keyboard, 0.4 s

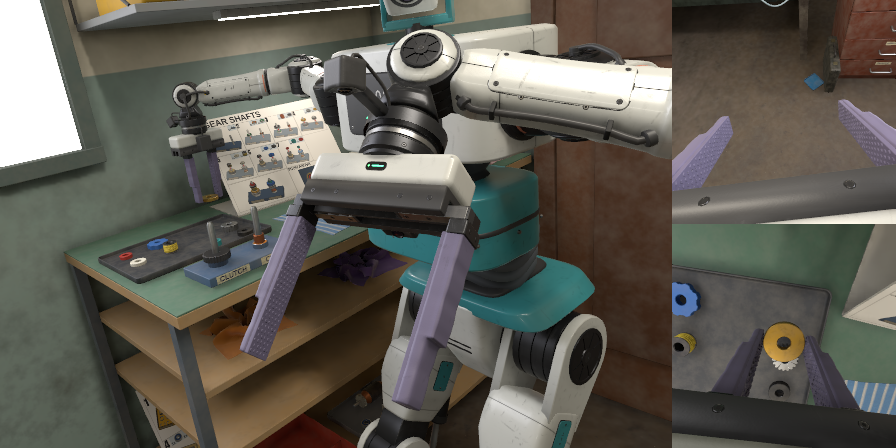R -383 333 1381, 0 100 0, 73 0 68, 48. L -37 218 343, -43 69 -58, -80 0 59, 128. Base. Camera 429, -4 31 95, 99 14 0

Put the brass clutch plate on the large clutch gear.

R> d15 r27 s72 x6
